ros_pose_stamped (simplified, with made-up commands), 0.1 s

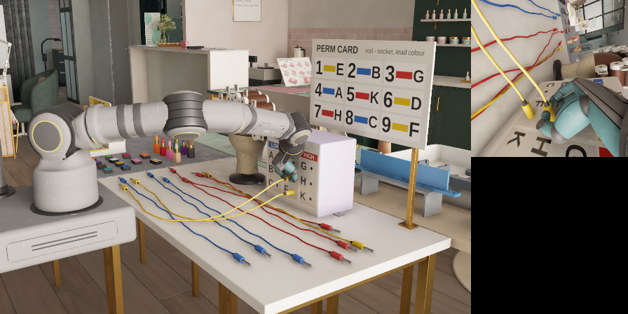R 649 -34 80, 47 0 -88, 0 100 0, 1, tips 16 29 89, 16 49 92, 5 38 52. Base. Camera -204 -1055 486, 53 81 -25, 83 -55 0
pose: {position: {x: 0.6491, y: -0.0343, z: 0.0803}, orientation: {x: -0.001, y: 0.970, z: -0.001, w: 0.242}}
gripper: {position: 0.0013}
thumb: {thumb_x: 0.0165, thumb_y: 0.0294, thumb_z: 0.0891}
index: {index_x: 0.0159, index_y: 0.0490, index_z: 0.0917}
middle: {middle_x: 0.0053, middle_y: 0.0377, middle_z: 0.0525}
base: {forward: 0.0000, left: 0.0000, turn_left: 0.000}

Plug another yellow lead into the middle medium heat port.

pose: {position: {x: 0.6514, y: -0.0349, z: 0.0826}, orientation: {x: 0.003, y: 0.970, z: -0.002, w: 0.244}}
gripper: {position: 0.0000}
thumb: {thumb_x: 0.0166, thumb_y: 0.0455, thumb_z: 0.0800}
index: {index_x: 0.0189, index_y: 0.0310, index_z: 0.0797}
middle: {middle_x: 0.0052, middle_y: 0.0377, middle_z: 0.0528}
base: {forward: 0.0002, left: -0.0001, turn_left: 0.000}
